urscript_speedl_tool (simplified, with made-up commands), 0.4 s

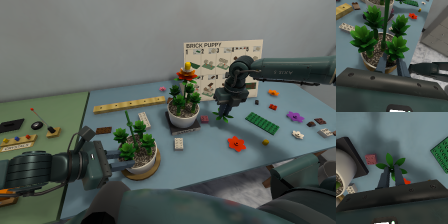R 235 428 421, 0 100 1, 99 0 16, 14. L -121 398 199, 67 61 42, 54 -1 -84, 26. Base. Head -19 45. Camera 497, 0 71 71, 100 0 0

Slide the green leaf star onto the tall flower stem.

right: speedl(in_tool([-0.137, -0.123, -0.128, 0.00, -0.01, 0.08]), a=5)
right: rq_move(255)
left: speedl(in_tool([-0.041, -0.023, -0.064, 0.09, 0.00, -0.07]), a=5)
left: rq_move(185)
set_base([0.000, 0.000, 0.000])
set_head([0.00, 0.00])
